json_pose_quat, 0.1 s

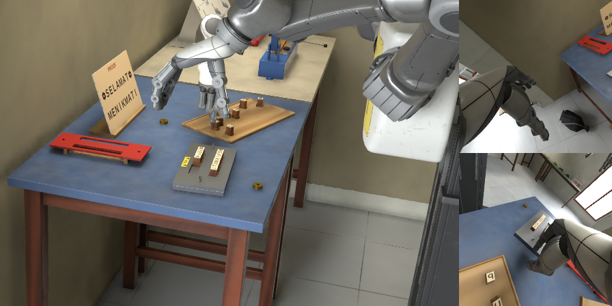R 531 -213 82, 0 -1 -100, -25 97 -1, 12, tips 15 31 134, 16 71 135, 7 47 80, -11 44 71. L 445 399 333, 0 0 -100, -100 0 0, 104, tips 9 10 133, 25 -112 135, 6 -113 135, -11 -113 131. Base. Camera 152 1683 815, 15 -90 -40, -97 -21 9
{"right": {"position": [0.531, -0.213, 0.082], "rotation": [0.001, 0.128, -0.992, 0.003], "gripper": 0.012, "thumb": [0.015, 0.031, 0.134], "index": [0.016, 0.071, 0.135], "middle": [0.007, 0.047, 0.080], "ring": [-0.011, 0.044, 0.071]}, "left": {"position": [0.445, 0.399, 0.333], "rotation": [0.001, 0.707, -0.707, 0.000], "gripper": 0.104, "thumb": [0.009, 0.010, 0.133], "index": [0.025, -0.112, 0.135], "middle": [0.006, -0.113, 0.135], "ring": [-0.011, -0.113, 0.131]}, "base": [0.000, 0.000, 0.000]}

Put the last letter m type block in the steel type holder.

{"right": {"position": [0.533, -0.263, 0.079], "rotation": [0.000, -0.056, -0.998, 0.001], "index": [0.017, 0.070, 0.135], "middle": [0.007, 0.047, 0.079]}}
